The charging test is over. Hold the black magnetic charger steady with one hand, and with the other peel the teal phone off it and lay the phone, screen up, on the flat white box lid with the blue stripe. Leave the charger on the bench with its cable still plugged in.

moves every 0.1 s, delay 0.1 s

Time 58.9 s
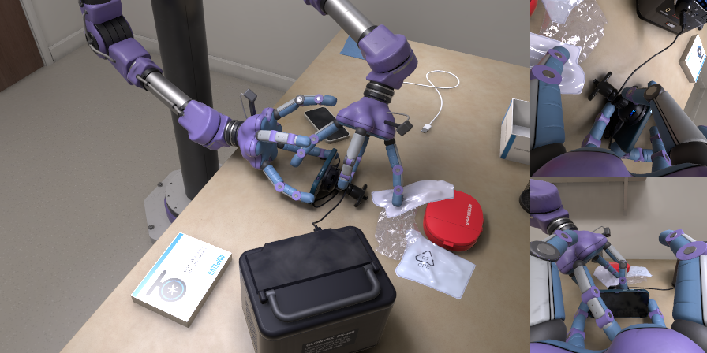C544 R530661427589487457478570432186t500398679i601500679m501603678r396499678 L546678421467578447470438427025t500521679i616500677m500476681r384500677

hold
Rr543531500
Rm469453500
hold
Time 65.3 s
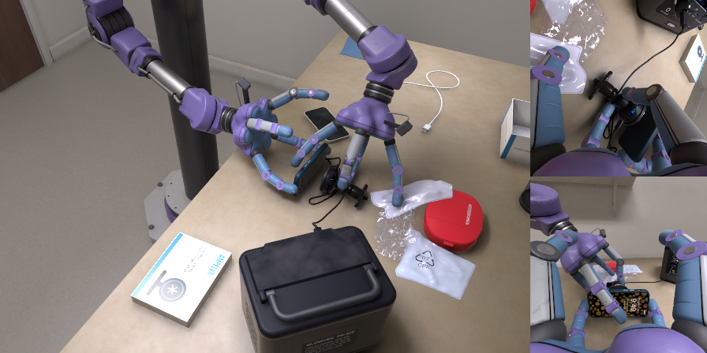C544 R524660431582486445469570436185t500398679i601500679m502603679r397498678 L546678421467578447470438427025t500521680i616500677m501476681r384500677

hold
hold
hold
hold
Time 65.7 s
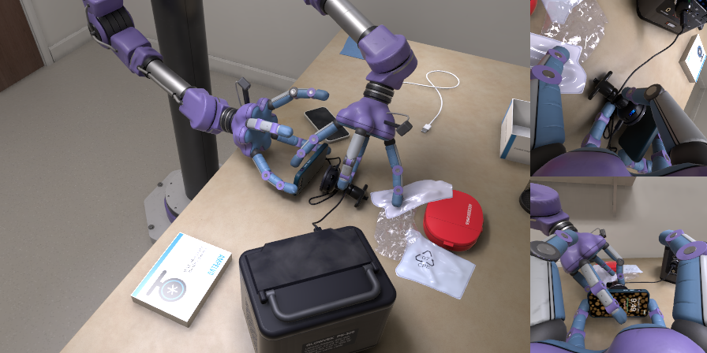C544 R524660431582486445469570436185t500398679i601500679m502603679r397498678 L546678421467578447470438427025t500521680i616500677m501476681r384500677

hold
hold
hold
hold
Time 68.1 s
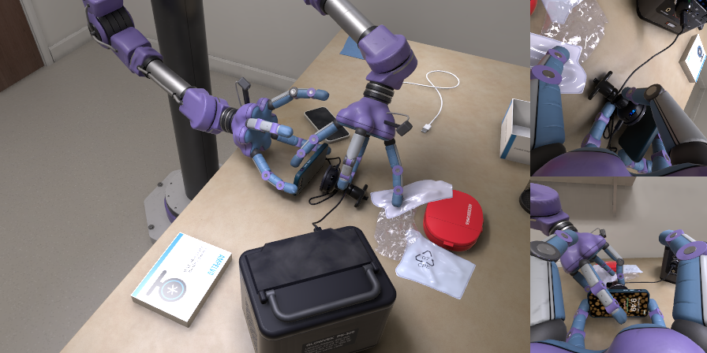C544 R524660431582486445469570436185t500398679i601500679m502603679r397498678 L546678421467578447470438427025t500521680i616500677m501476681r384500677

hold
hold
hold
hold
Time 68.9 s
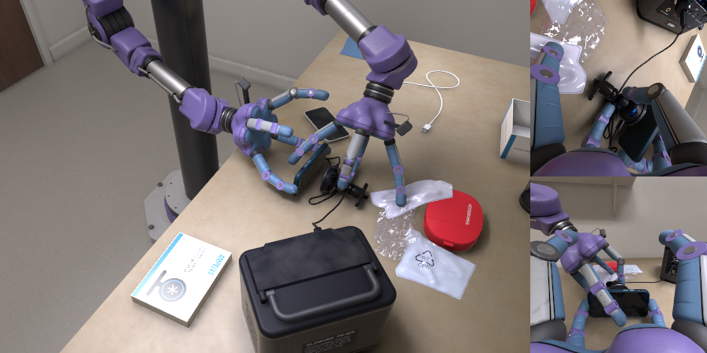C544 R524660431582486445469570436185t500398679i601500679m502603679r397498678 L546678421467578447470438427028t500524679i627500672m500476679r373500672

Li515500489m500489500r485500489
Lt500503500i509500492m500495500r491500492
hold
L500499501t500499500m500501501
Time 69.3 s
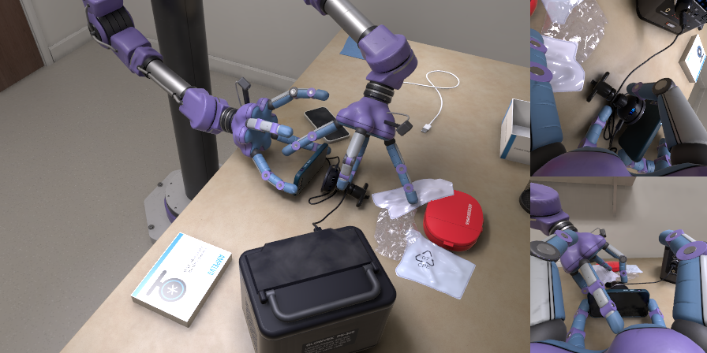C544 R524660432582486445469570436185t500398679i601500679m502603679r397498678 L546678421467578447470438427047t500533679i644500659m500467678r356500659

L503496503
L507491506
R498498498497499501500 L514484512
R495497495494497502500 L519480518
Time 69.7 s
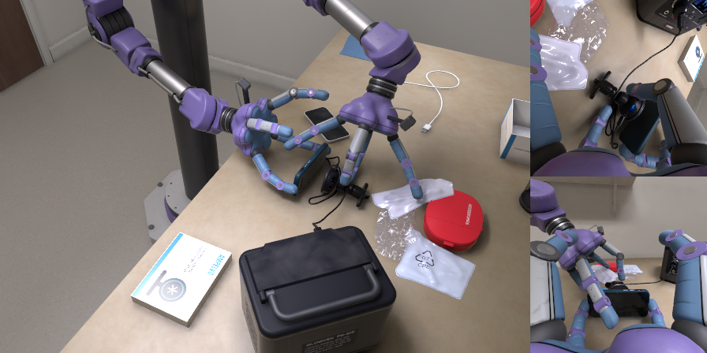C544 R524660431582486445469570435185t500398679i601500679m502603679r397498678 L548675423467578447470438427046t500533679i646500657m500467679r354500657

R491494491490495504500 L523478521
R489492489487493505500 L524479522
R489491488485492505500 L526481523
R489491489485492506500 L527483523
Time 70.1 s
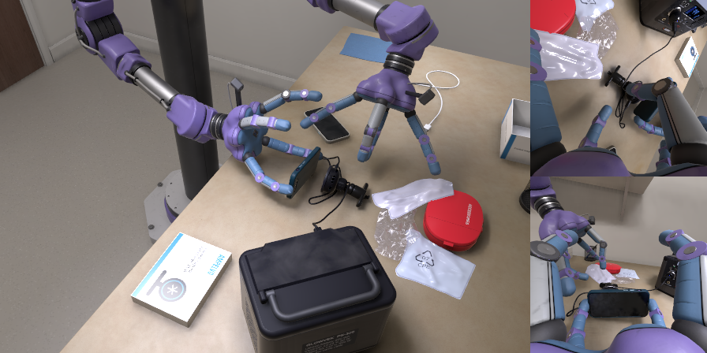C544 R520656428588483456471554421185t500398679i601500679m502603679r397498678 L559665433467578447470438427045t500533679i646500657m500467679r354500657

R490491489485491506500 L527483524
R490492490485491506500 L526482524
R490493490485491506500 L526482523
R491493491485491507500 L527482523
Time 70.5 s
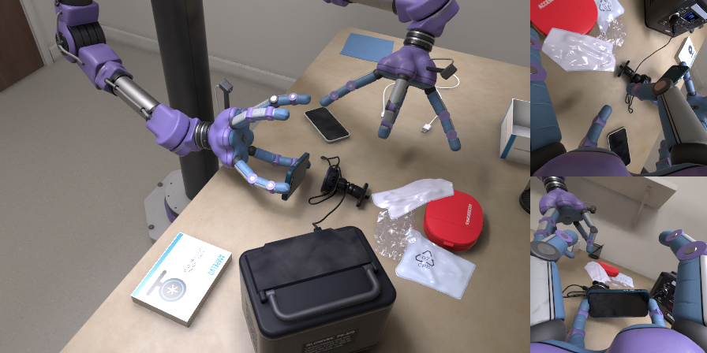C544 R515653424595484472479532408185t500398679i601500679m502603679r397498679 L570658443467578447470438427045t500533679i646500657m500467679r354500657

R491493492485491507500 L525482522
R491493492486491507500 L522484520
R491494492486490507500 L517488515
R491495491486490507500 L511493509
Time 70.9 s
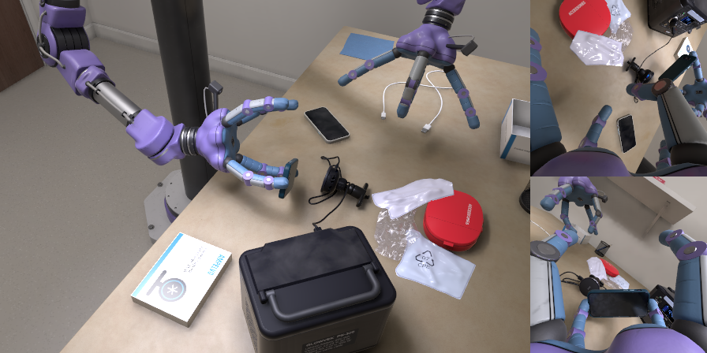C544 R512651421599489487488513402185t500398679i601500679m502603679r397498679 L579652451467578447470438427045t500533679i646500657m500467679r354500657

R491496491486490508500 L504497504
R490496492486490508500 L501499501
R490497492486490508500
R490498491486491508500
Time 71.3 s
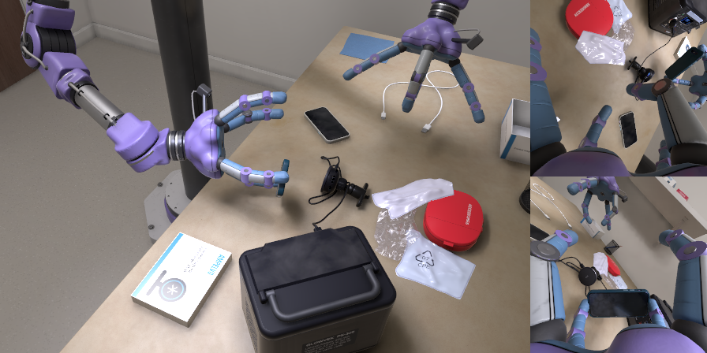C544 R507650418600501505505490401185t500398679i601500679m502603679r397498678 L581650452467578447470438427045t500533679i646500657m500467679r354500657

R490498491486491509500
R489499491487490509500
R488500490487490509500
R488501490487490509500
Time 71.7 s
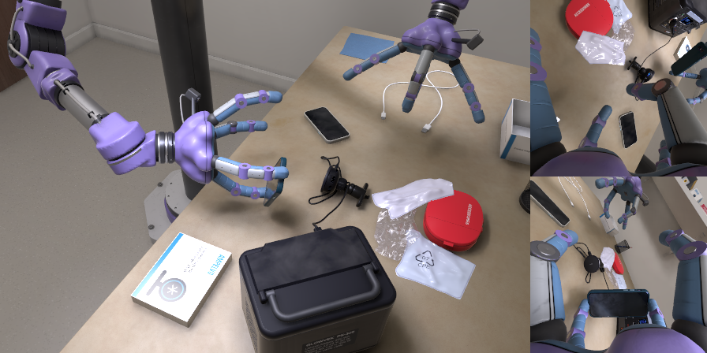C544 R503650415597516517521472406185t500398679i601500679m502603679r397498678 L581650452467578447470438427045t500533679i646500657m500467679r354500657

R488500489486490509500
R487501488486490509500
R486502489487490509500
R486502489487490510500
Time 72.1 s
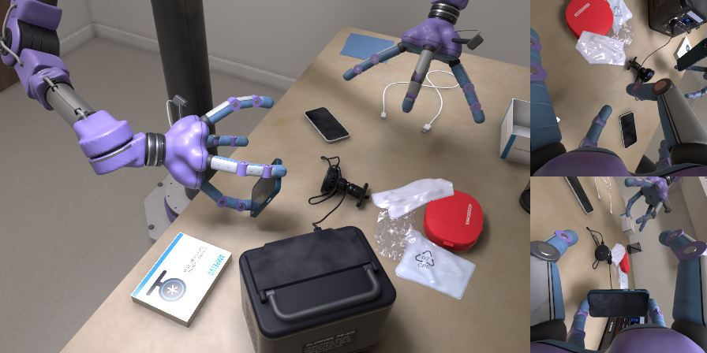C544 R497651410591533526539459418185t500398679i601500679m502603679r397498678 L581650452467578447470438427045t500533679i646500657m500467679r354500657

R486502488487490510500
R486503487487490510500
R485504487488490510500
R485504487488490510500m465452499
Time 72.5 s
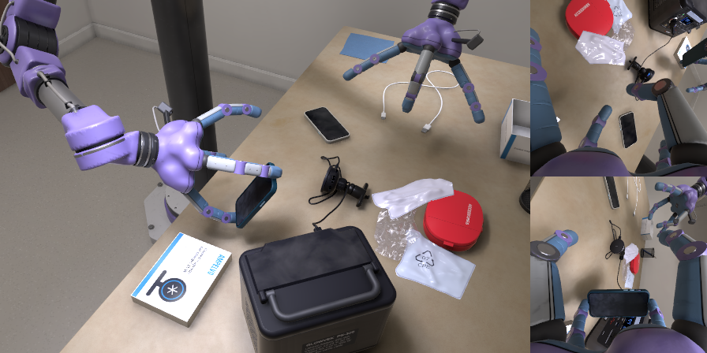C544 R491653406582549531555452431185t500398679i601500679m502603679r397498678 L581650452467578447470438427045t500533679i646500657m500467679r354500657

R485504486487490510500m465452499
R485504486487489510500m465452499
R485505486488489510500m465453498
R484506486489489510500
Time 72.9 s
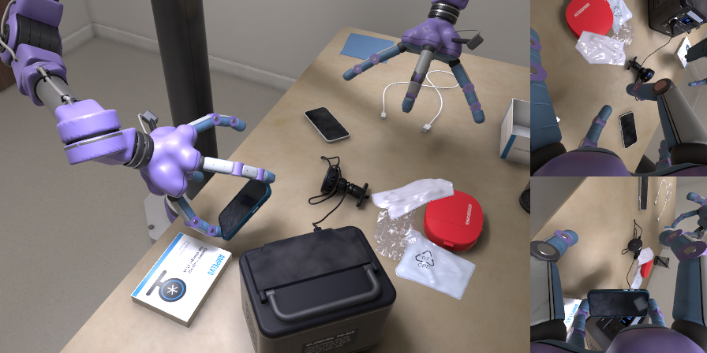C544 R483656399566567532573451452185t500398679i601500679m502603679r397498679 L581650452467578447470438427045t500533679i646500657m500467679r354500657

R484506486489489510500
R484505485489489511500
R485505484489489511500
R485506484489488511500
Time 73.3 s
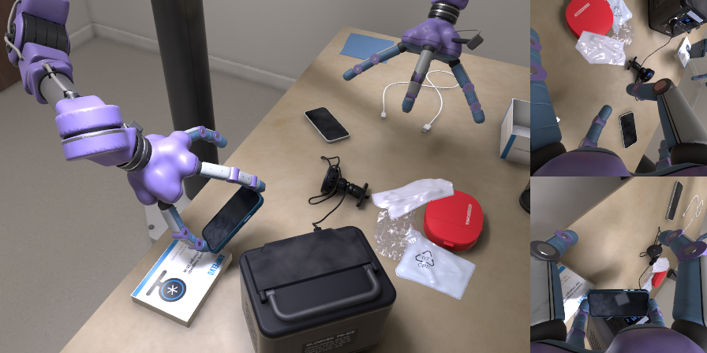C544 R476659394552580531585456470185t500398679i601500679m502603679r397498679 L581650452467578447470438427045t500533679i646500657m500467679r354500657

R484507485490488511500
R484506485490488511500
R484507485490489512500
R484506485491489512500m465454498
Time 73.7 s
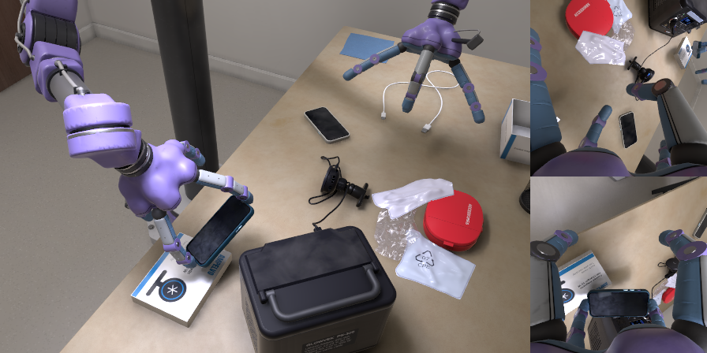C544 R468662387533591526594468492185t500398679i601500679m502603679r397498679 L581650452467578447470438427045t500533679i646500657m500467679r354500657

R483506485492488513500
R483506485493488513500
R484506486494488514500
R482506487494489514500
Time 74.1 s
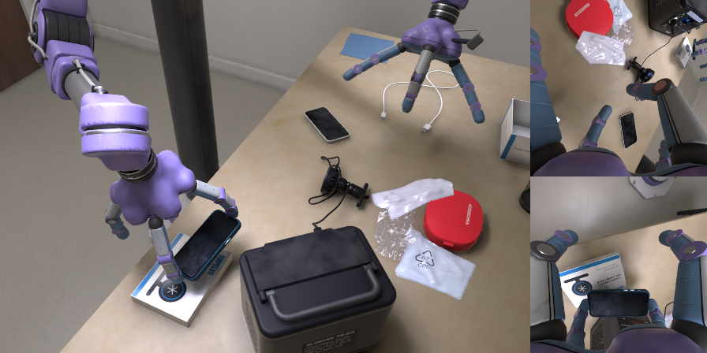C544 R459666380508598520598489513185t500398679i601500679m502603679r397498679 L581650452467578447470438427045t500533679i646500657m500467679r354500657

R482506488494489514500
R483505489495489514500
R486504491497490513500
R488503493498492511500
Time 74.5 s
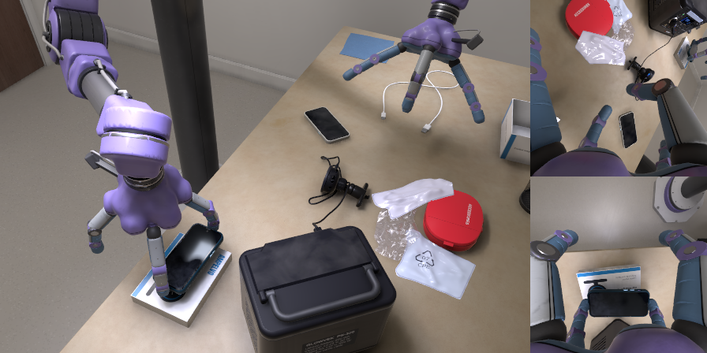C544 R451668375486598514595509529185t500398679i601500679m502603679r397498679 L581651452467578447470438427045t500533679i646500657m500467679r354500657

R491502496498495508500
R495501497498497505500
Rm465454498
R499500500
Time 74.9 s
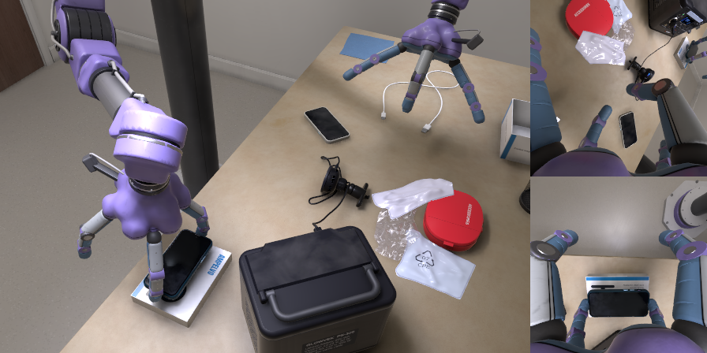C544 R448668373477597512592518534185t500398679i601500679m502603679r397498679 L581650452467578447470438427045t500533679i646500657m500467679r354500657

R500500500500500500500m465455498
R500500500
hold
hold
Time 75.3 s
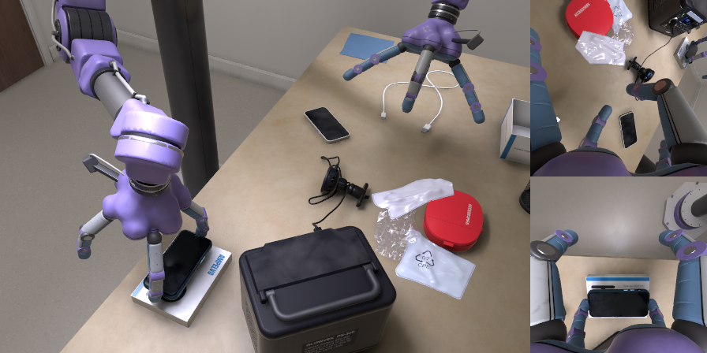C544 R448669373476596512592518534186t500398679i601500679m502603679r397498679 L581651452467578447470438427045t500533679i646500657m500467679r354500657

R500500500499500499500
R499502500498500497500
R498506500498500495500
R498509500498500494500
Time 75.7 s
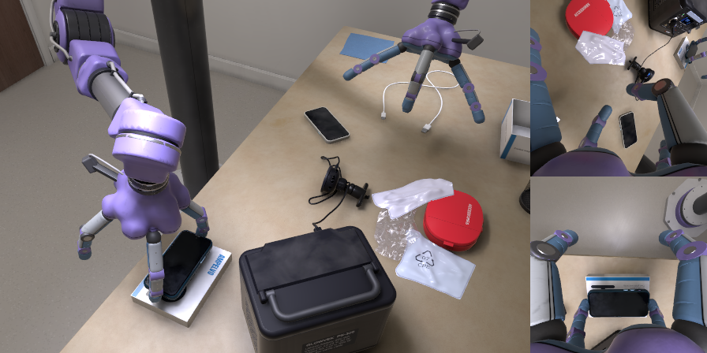C544 R448669373479597510593517534186t500398679i601500679m502603679r397498679 L581650452467578447470438427045t500533679i646500657m500467679r354500657

R499510500498500496500
R500509500
R500506500
R501503500
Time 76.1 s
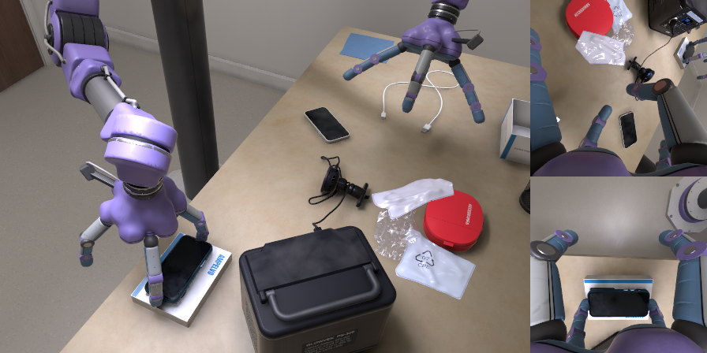C544 R448674373483598508593513533186t500398679i601500679m502603679r397498679 L581650452467578447470438427045t500533679i646500657m500467679r354500657

hold
hold
hold
hold
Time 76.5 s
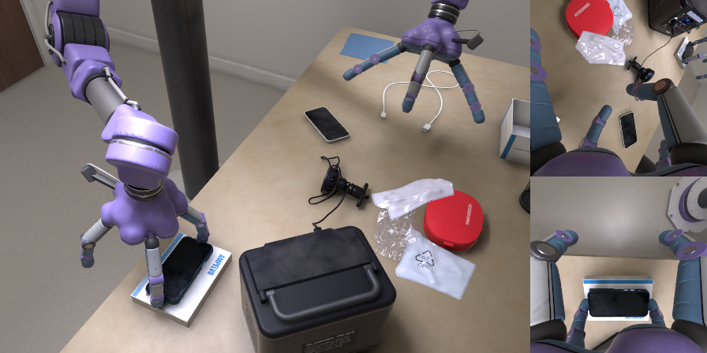C544 R448674373483598508593513533186t500398679i601500679m502603679r397498679 L581650452467578447470438427045t500533679i646500657m500467679r354500657

Rt500490498i513500497m464468502r535536502
R499499500t500481494i520500493m465479500r524535501
Rt500483493i518500493m466483499r520535500
Rm470481500r520531500
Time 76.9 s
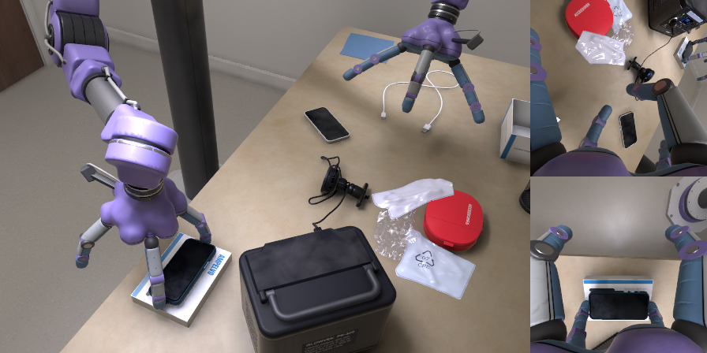C544 R448674373483598508593513533196t500385676i615500675m495611677r392504678 L581650452467578447470438427045t500533679i646500657m500467679r354500657

R500500500t500496498m472478501r520528500
Rt500498499m475477502r520523501
Rm479476503r520520502
Rm482475504r520517503
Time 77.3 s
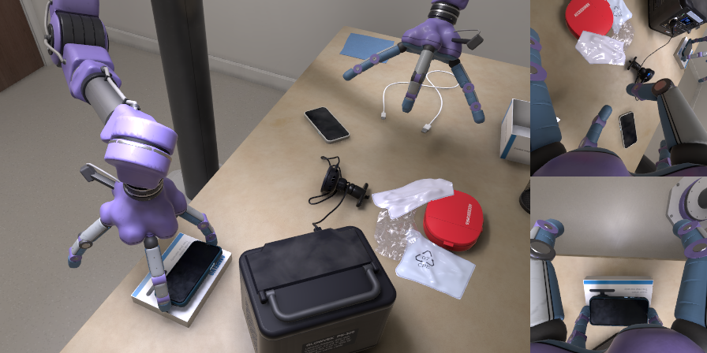C544 R448674373483598508593513533196t500378672i621500672m486620672r384511674 L581650452467578447470438427045t500533679i646500657m500467679r354500657

Rm485475505r520515503
Rm487476506r519514504
R499500501m489477506r519512504
R498500501m491478506r518511504
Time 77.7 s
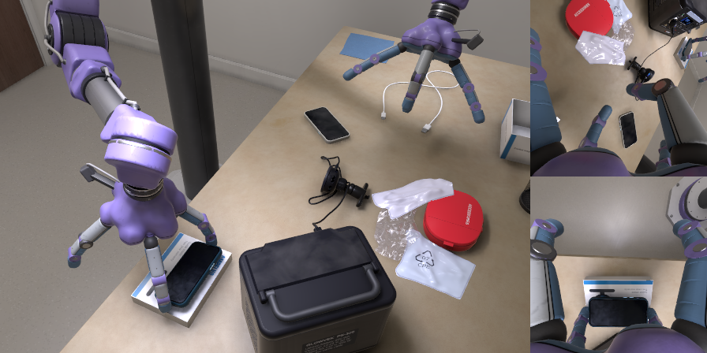C544 R447674373483598508593513533196t500378671i621500672m486619672r382511673 L581650452467578447470438427045t500533679i646500657m500467679r354500657

R496500502m493479506r518509504
R495500502m493480506r516508504
R495500502m494481506r515506505
R497500501m495483505r513506504
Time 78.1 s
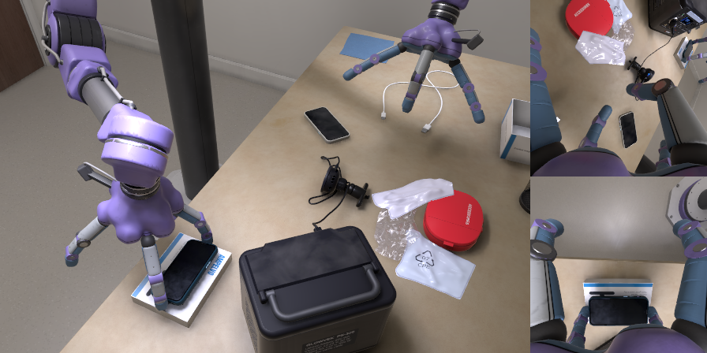C544 R446674374483598508593513534196t500378672i621500672m489616674r384510673 L581650452467578447470438427045t500533679i646500657m500467679r354500657

R497500501m496485505r512505504
R497500501m496488504r511504504
R498500501m497490503r509503504
Rm497493502r508503503
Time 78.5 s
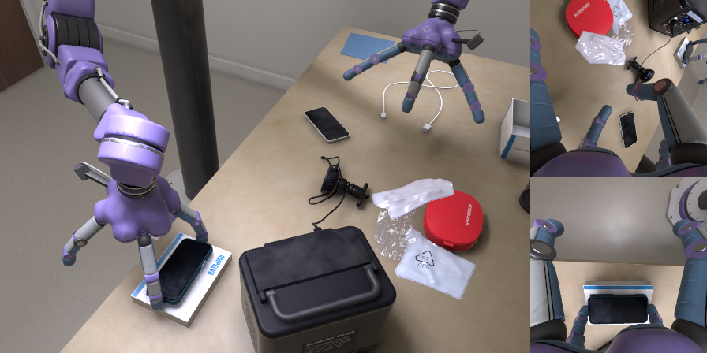C544 R445674375483598508593513533196t500378672i621500672m493612675r385507674 L581650452467578447470438427045t500533679i646500657m500467679r354500657

Rm498495501r506505502
Rm499497501r505504502
Rm500499500r503503501
Rm501501500r502502501
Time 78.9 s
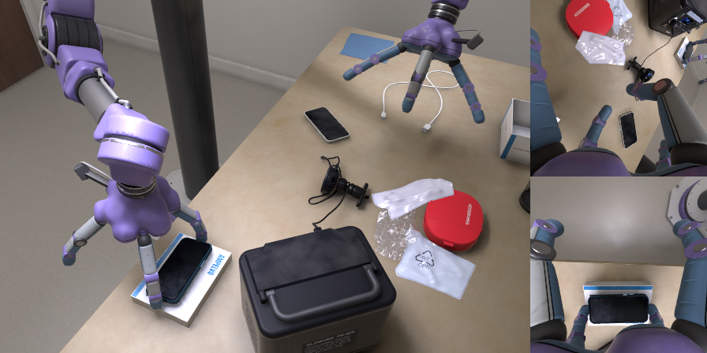C544 R445674375483598508593513533196t500378672i621500672m495613675r385507675 L581650452467578447470438427045t500533679i646500657m500467679r354500657

Rm501502500r500501500
Rm502503499r499500500
Rm503503499r498498499
Rm503505498r496494498
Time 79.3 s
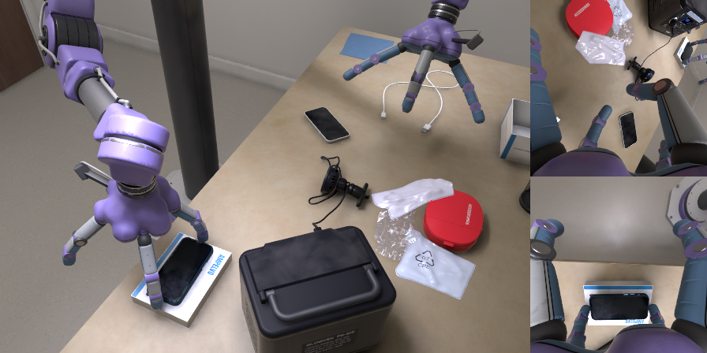C544 R445674375483598508593513533196t500378672i621500672m497615675r385508675 L581650452467578447470438427045t500533679i646500657m500467679r354500657

Rm503505498r495493498
Rr495494498
hold
R500497500m500502499
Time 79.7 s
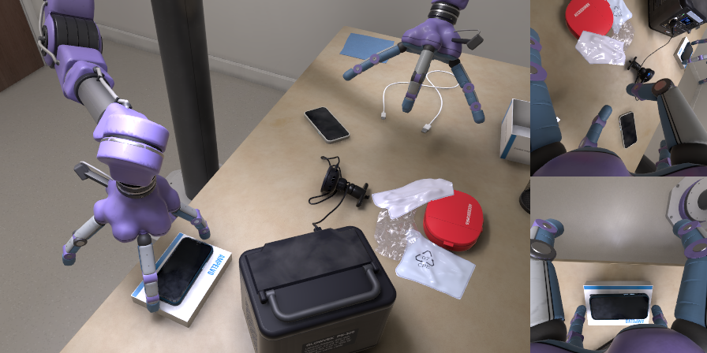C544 R445674375483598508593513533196t500378672i621500672m500620673r379500672 L581650452467578447470438427045t500533679i646500657m500467679r354500657

R500491500m500501499
R503481502500500499500
R511472505500500498500
R521470510500500495500t500512507i489500507m500489507r511500507
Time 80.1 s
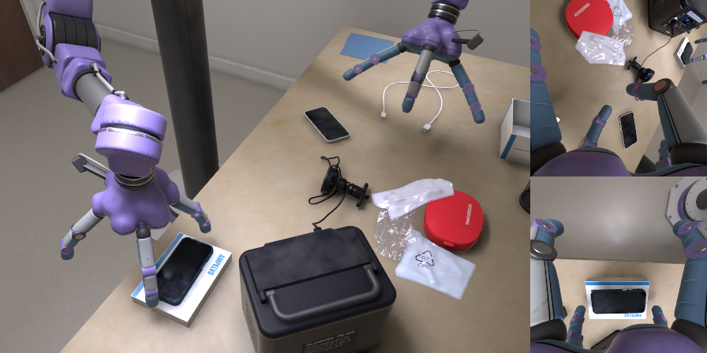C544 R446669375484598508593512533196t500378671i621500672m500621672r379500672 L581650452467578447470438427045t500533679i646500657m500467679r354500657

R531477515499501491500i488500507r513500507
R537485519499501488500t500511506i487500506m500488506r513500506
R541491521500501487500t500507502i487500502m500487502r513500502
R542494520499501487500t500505501i489500501m500488501r513500501
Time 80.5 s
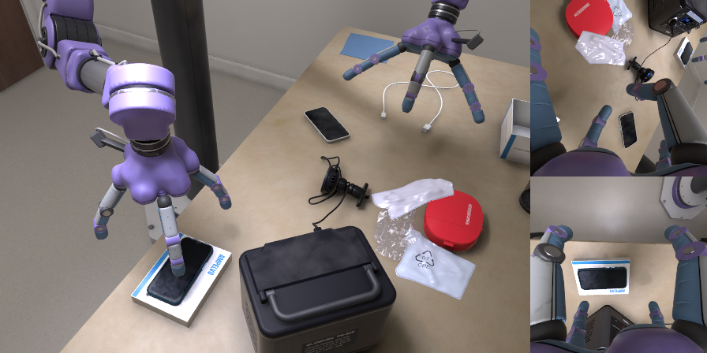C544 R460660382498600506595500532196t500390678i609500678m500610678r391500679 L581650452467578447470438427045t500533679i646500657m500467679r354500657

R542497520499501487500t500505500i488500500m500488500r512500500
R542498521499500488500t500505500i488500500m500488500r511500500
R542499521499500489500t500509500i488500500m500488500r511500500
R542500521499501489500t500510500i488500500m500488500r511500500
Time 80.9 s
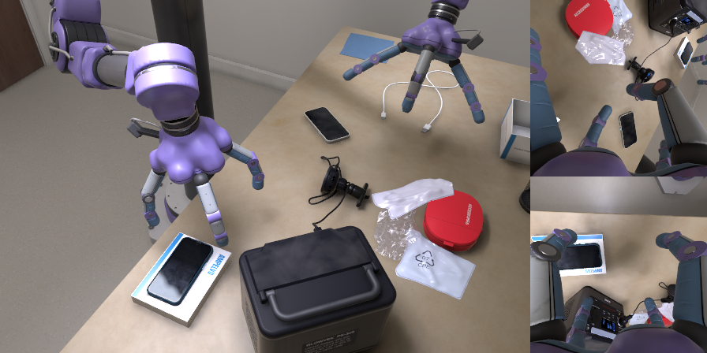C544 R481658392517599503593483532173t500399679i592500679m500592679r409500679 L581650452467578447470438427045t500533679i646500657m500467679r354500657

R542500520499501489500t500510500i488500500m500488500r511500500
R543500520499500490500t500509500i488500500m500488500r511500500
R543501521499500491500t500509500i488500500m500488500r511500500
R542501521499501491500t500509500i495500500m500495500r510500500
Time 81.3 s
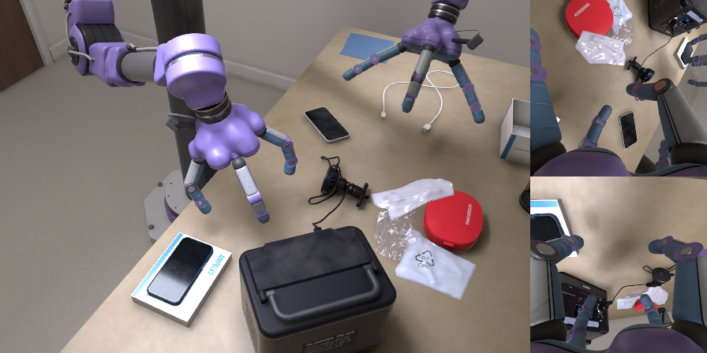C544 R499658400531595501590470531147t500412679i578500679m500578679r422500679 L581650452467578447470438427045t500533679i646500657m500467679r354500657

R542501521500501492500t500510500i495500500m500495500r504500500
R542502520500500492500t500510500i496500500m500496500r504500500
R543502520499500493500t500510500
R542503521499501494500t500499500i498500500m500498500
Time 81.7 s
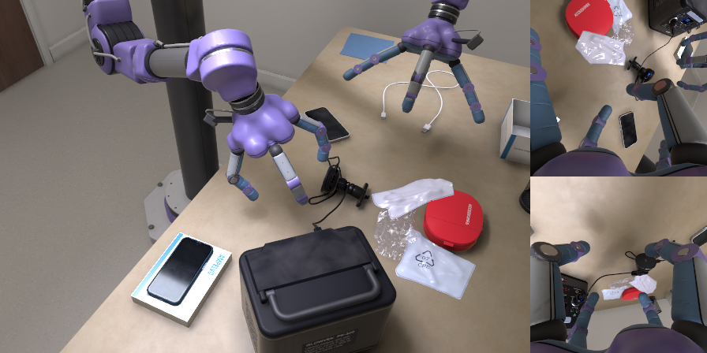C544 R515659407540592501587462531131t500422679i573500679m500573679r427500679 L581651452467578447470438427045t500533679i646500657m500467679r354500657

R543503521499501495500t500499500i497500500m500497500r503500500
R540504519499500496500t500501500i499500500m500499500r501500500
R535504517499500497500i499500500m500499500
R527504513
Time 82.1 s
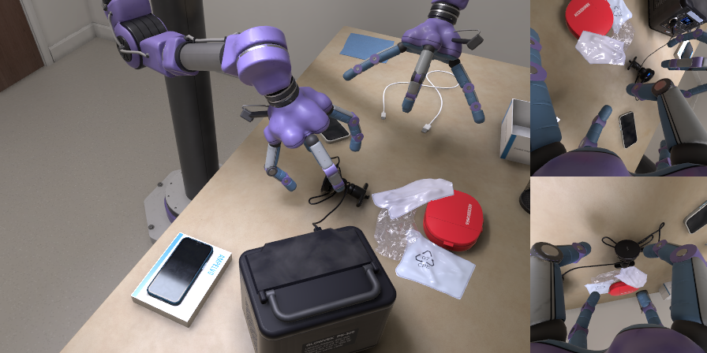C544 R533660416546589500585457531127t500424679i571500679m500571679r429500679 L581650452467578447470438427045t500533679i646500657m500467679r354500657

R518504509t500503500i501500500m500501500r499500500
R510504505t500501500i499500500m500499500r501500500
R504503502t500502500i501500500m500501500r499500500
hold
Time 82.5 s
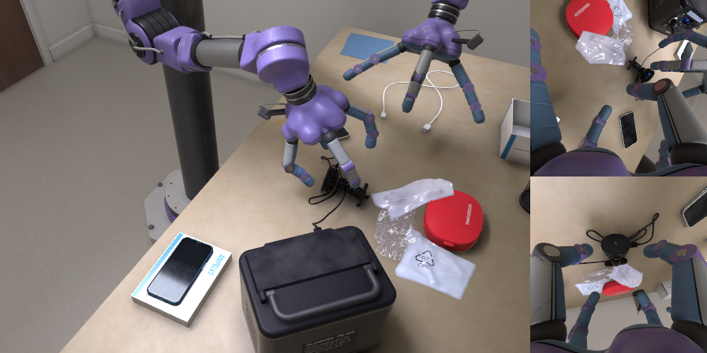C544 R540662419546589499584456531124t500427679i571500679m500571679r429500679 L581650452467578447470438427045t500533679i646500657m500467679r354500657

hold
R501503500
R502507500
R504513500
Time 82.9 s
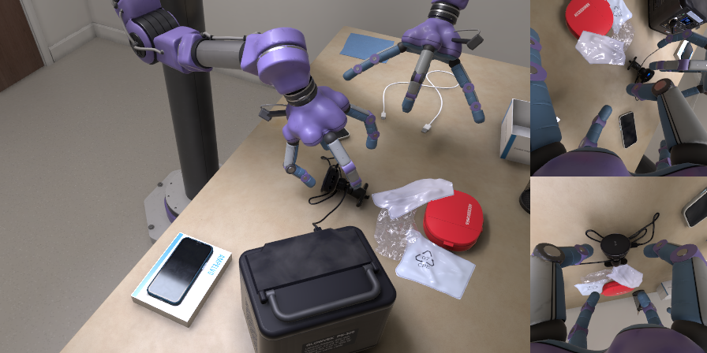C544 R541663419546589499584456531124t500428679i571500679m500571679r429500679 L581650452467578447470438427045t500533679i646500657m500467679r354500657

R505517500501501500500
R507518500
R508517500
R506513500
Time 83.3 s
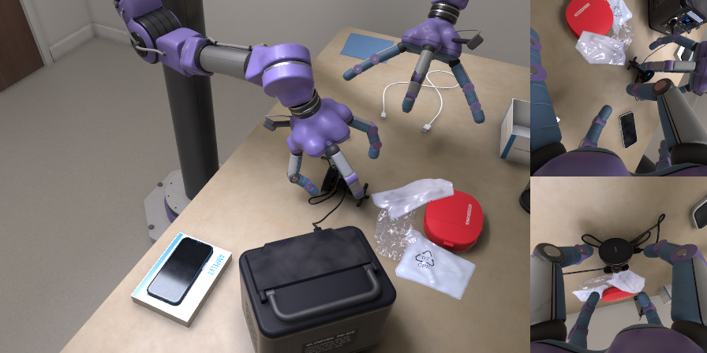C544 R543670419546589500585456530124t500428679i571500679m500571679r429500679 L581650452467578447470438427045t500533679i646500657m500467679r354500657

R503509501
R501504500
hold
hold
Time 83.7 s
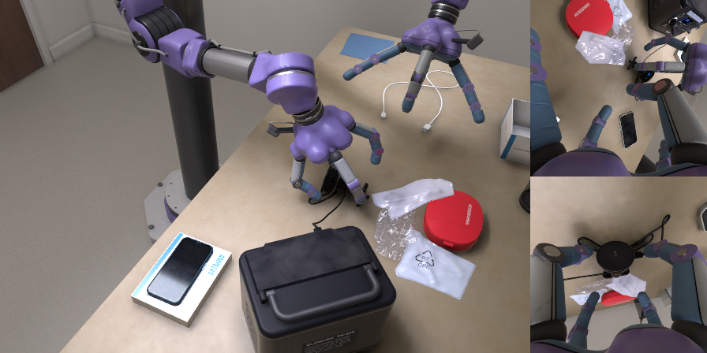C544 R544673419546589500585456530124t500428679i571500679m500571679r429500679 L581650452467578447470438427045t500533679i646500657m500467679r354500657

Rt500506500i494500500m500494500r506500500
Rt500512500i488500500m500488500r512500500
Rt500512500i488500500m500488500r512500500
Rt500512500i494500500m500488500r512500500
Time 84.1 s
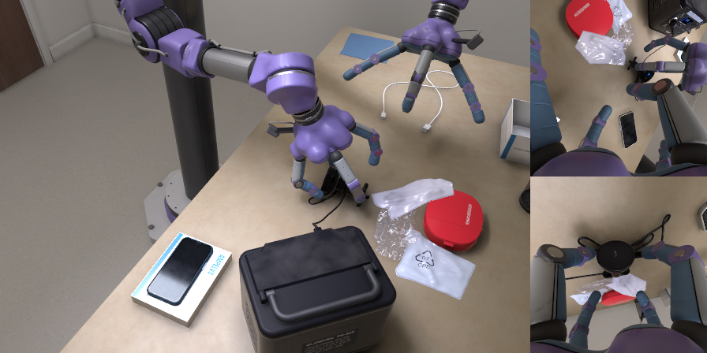C544 R544673419546589500585456530105t500438679i563500679m500562679r438500679 L581650452467578447470438427045t500533679i646500657m500467679r354500657

Rt500513500i504500500m500488500r512500500
Rt500503499i496500499m500497499r504500499
Rt500505498i487500498m500492498r508500498
Rt500503500i495500500m500495500r504500500
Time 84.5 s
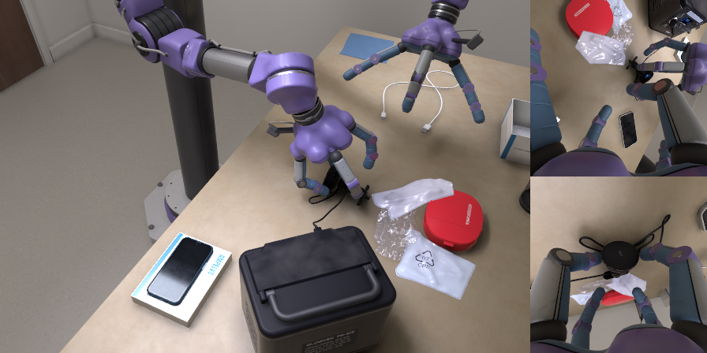C544 R544673419546589500585456530088t500446679i559500678m500554678r447500678 L581650452467578447470438427045t500533679i646500657m500467679r354500657

Rm500496501
Ri503499501m500498501
Rt500501499i494499499m500498499r503500499
Rt500503498i489499498m500494498r507500498
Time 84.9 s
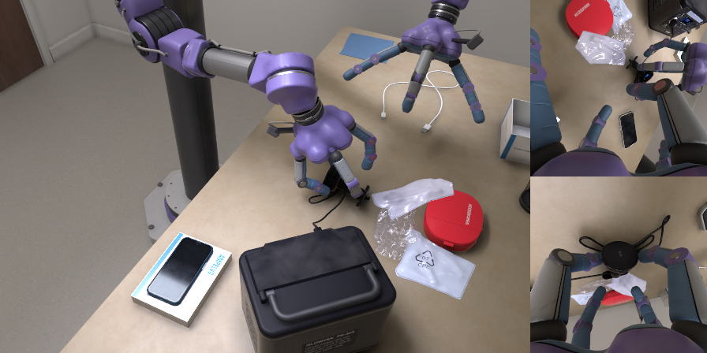C544 R544673419546589500585456530081t500450679i559501679m500549679r450500679 L581650452467578447470438427045t500533679i646500657m500467679r354500657

Rt500506498i485499497m500491497r510500497
Rt500506498
Rt500509498i487497497m500492498r508500498
Rt500509498i489495498
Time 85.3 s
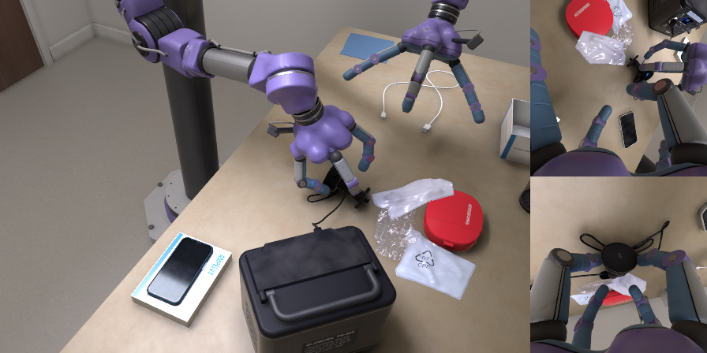C544 R544673419546589500585456530072t500450678i552504678m500541676r459500676 L581650452467578447470438427045t500533679i646500657m500467679r354500657

Rt500508499i490494498m500497500r503500500
Rt500505499i493493499m500501501r499500501
Rt500503499i496492499m500506502r495500502
R498499498500498500500t500502499i497493500m500507502r493500502
